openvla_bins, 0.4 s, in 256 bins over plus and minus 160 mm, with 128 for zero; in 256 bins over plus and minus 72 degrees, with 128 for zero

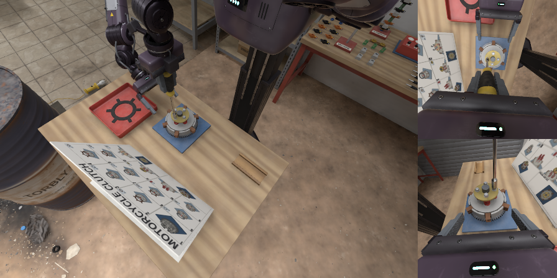R -178 -147 755, 61 75 24, -65 65 -38, 110. L -124 -165 570, -4 48 88, 67 -64 38, 29. Base. Camera 1539, 4 -47 -88

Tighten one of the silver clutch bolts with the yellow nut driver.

128 128 128 128 128 128 254 127 130 129 131 97 71 1 128 128 128
